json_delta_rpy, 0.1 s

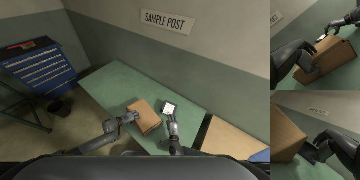R 396 -275 66, 83 -8 -55, 55 -7 83, 40, tips 17 19 123, 26 75 124, 6 75 124, -15 75 121. L 380 4 94, 25 -39 -89, -48 75 -46, 57, tips 16 -10 124, 27 -83 124, 6 -84 125, -16 -84 121. Base. Head 0 52. Camera 125 0 803, 62 0 -79, 0 -100 0

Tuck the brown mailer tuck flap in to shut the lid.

{"left": {"position": {"x": -0.2, "y": 0.3, "z": -1.0}}}
